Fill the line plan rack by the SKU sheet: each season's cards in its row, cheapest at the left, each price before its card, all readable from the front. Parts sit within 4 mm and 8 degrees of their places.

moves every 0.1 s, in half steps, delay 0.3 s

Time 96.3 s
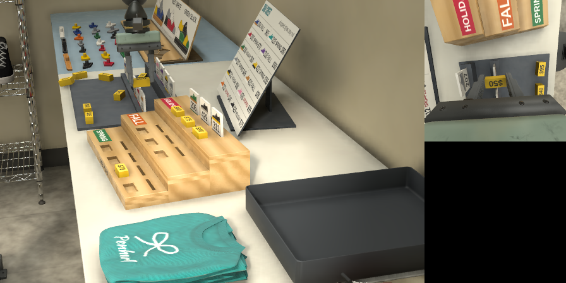C522 R452638692504598483402500479043e377526700

R504500438500536500500
R504500438500536500500
R506502438500538500500
R506504438500538500500
R504508438500536500500
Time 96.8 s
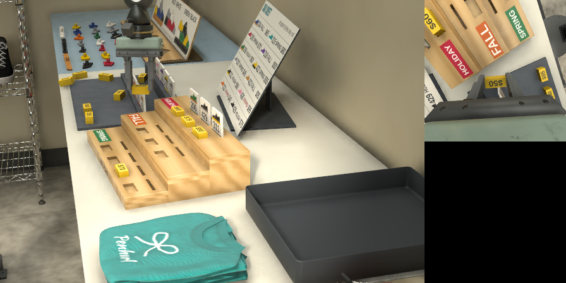C522 R453638674498599483401500515043e381528695

R504510438500536500500
R505512439500536500500
R505512439500536500500
R505510442499536499500
R504510446500536500500
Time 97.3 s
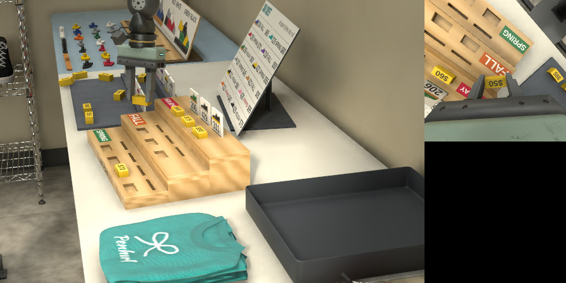C522 R455640657492599485413500549043e387532689

R503508450500536500500
R503508456500536500500
R503506465500536500500
R503506470500536500500
R502504474500536500500
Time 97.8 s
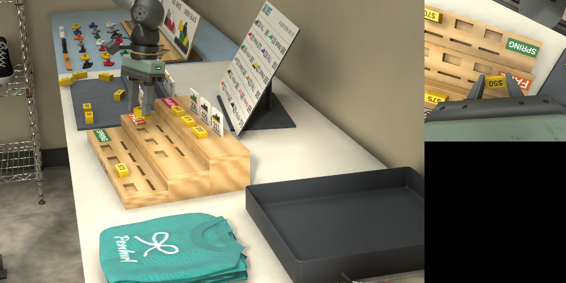C522 R456643641487599489435500576043e393538681

R501502482500530500500
R501502487500520500500
R501502493500510500500
hold
hold
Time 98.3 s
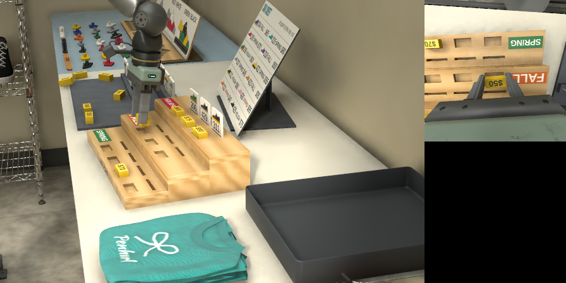C522 R457644634484599494462500593043e397542676

hold
R497510500
R497520500
R497522500
R500518500499500499500
R500514500
